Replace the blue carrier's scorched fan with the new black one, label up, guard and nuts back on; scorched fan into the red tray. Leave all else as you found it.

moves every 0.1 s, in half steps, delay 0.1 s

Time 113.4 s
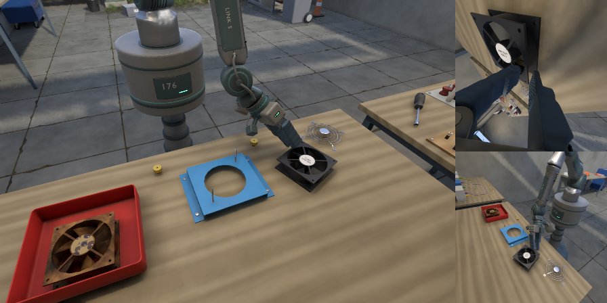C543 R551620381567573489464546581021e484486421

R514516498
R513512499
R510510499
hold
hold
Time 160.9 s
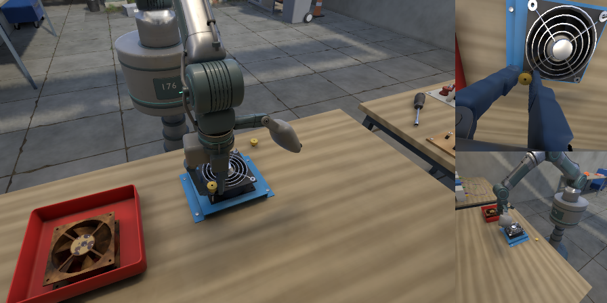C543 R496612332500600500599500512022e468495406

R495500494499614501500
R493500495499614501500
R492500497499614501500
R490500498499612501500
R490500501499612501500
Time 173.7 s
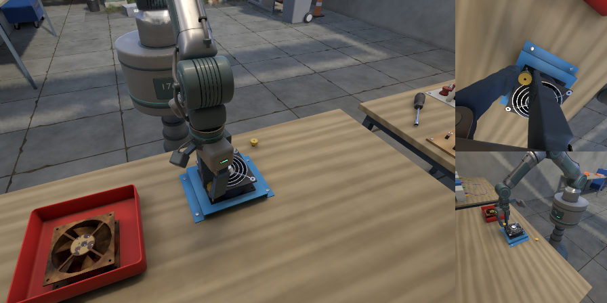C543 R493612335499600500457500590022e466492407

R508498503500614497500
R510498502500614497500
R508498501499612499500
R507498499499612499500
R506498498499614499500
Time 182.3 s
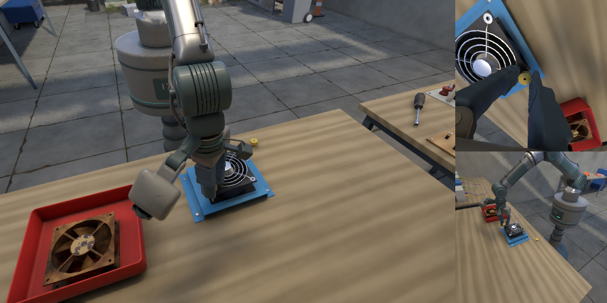C543 R492612330500600500448500414022e465495405

R498496504501524501500
hold
hold
R497496500500500500516
R496496498500492500500
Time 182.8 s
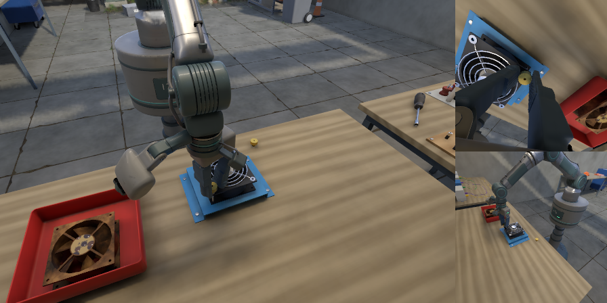C543 R491612330500600500425500434022e465495405

R500496494500452500500
R505496490500410500500
R512498495501390499500
R513498499500386497500
R514498504499386499500
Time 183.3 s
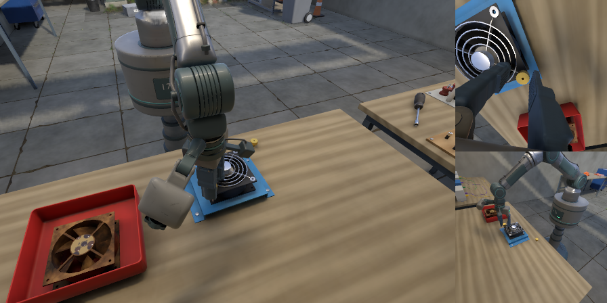C543 R493612328499600501472501404038e466497405

R515496505499388499500
R515496508500388500500
R511498509500388500500
R509498513501388499500
R508496515501388499500
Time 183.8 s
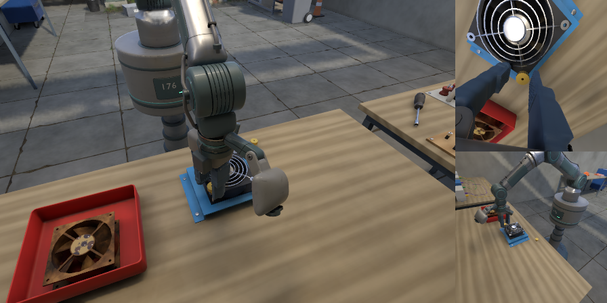C543 R496612330499600500570500428038e468497405

R503496516501386499500
R500496516501386499500
R499498517501388499500
R496498517501388499500
R492496515500388500500
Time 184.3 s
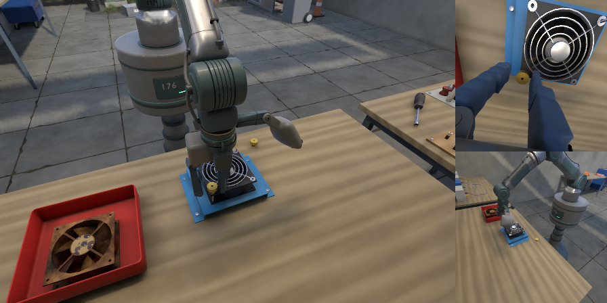C543 R497612334500600500593500536038e468495407

R488496513500388500500
R487498512501388499500
R485498508501388499500
R486498505500388500500
R484496503500386500500
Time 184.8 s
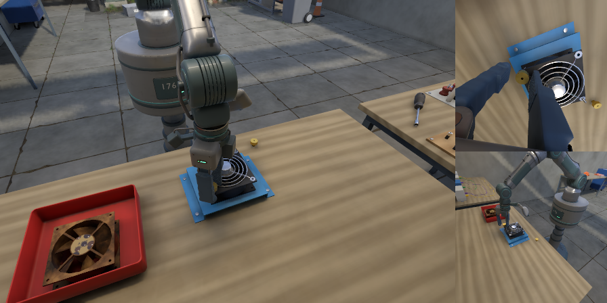C543 R494612336501600500514500599038e467491408

R485496498501386501500
R485498495501388501500
R489498494500388500500
R492496491500388500500
R494496490499388501500
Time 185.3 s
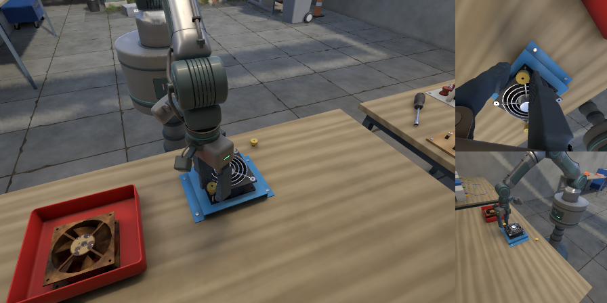C543 R491612334501600501420500561038e465492407

R498498489499394501500
R500498494500434500500
R500498500500476500500
hold
hold
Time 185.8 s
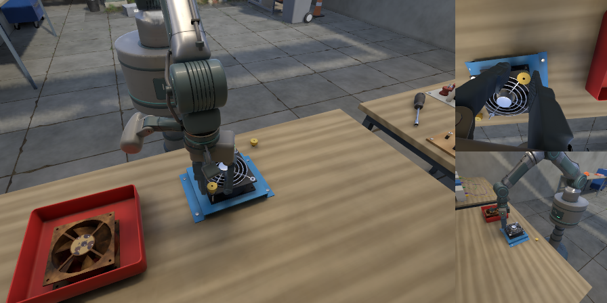C543 R490612332500600501400500503038e464493406

R503498503499502499462
R504500502
hold
R501498504500508500500
R501498507500548500500
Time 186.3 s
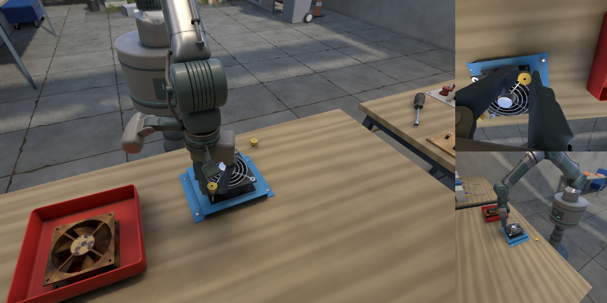C543 R491612332500600500400500504022e465493406

R502498511500590500500
R505498512500610500500
R506498510500612500500
R508498509500612500500
R509498508500612500500
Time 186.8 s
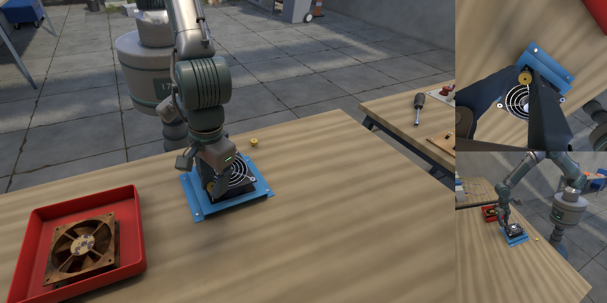C543 R492612334500600500439500579022e465492407

R508498506501612499500
R510498505500614497500
R510498502499614499500
R508498501499612499500
R507498499499612499500
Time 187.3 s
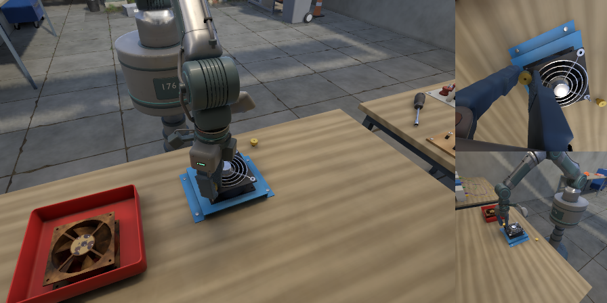C543 R495612335499600500539500592022e467493407

R506498498499614499500
R504498496497614500500
R503498495499614501500
R500498494499612501500
R499498493499612501500
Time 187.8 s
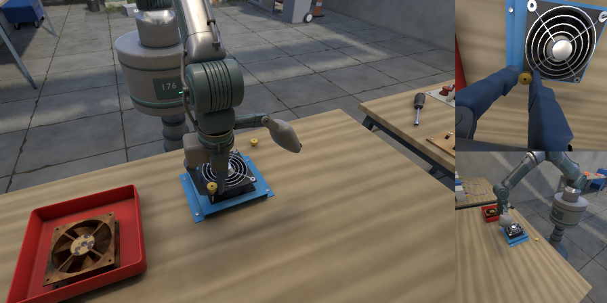C543 R496613332500600501599500511022e468495407

R498498494499614501500
R495498494499616501500
R492498494499616501500
R488498495499614501500
R487498498499614501500
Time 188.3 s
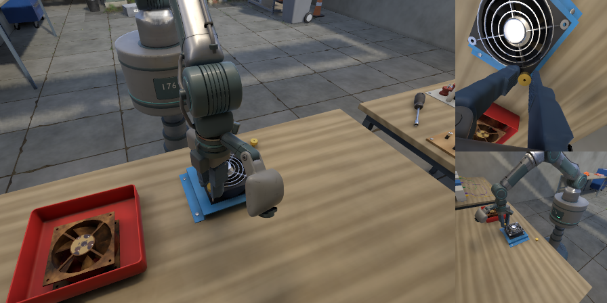C543 R496613330500600500559500419022e467497405

R487498501500616503500
R487498503501616501500
R488496508500614500500
R490496509500614500500
R491496511501606501500
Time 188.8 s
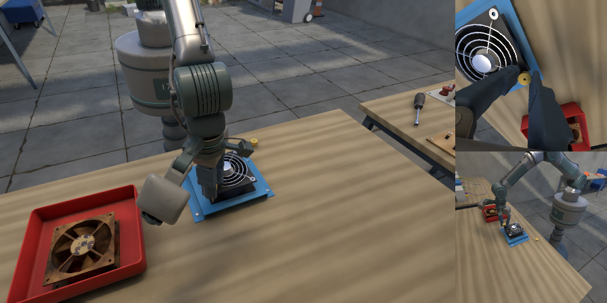C543 R492613329501600499458500409022e465496405

R495498510501568501500
R500498506
hold
R501498501501500499500
hold
hold
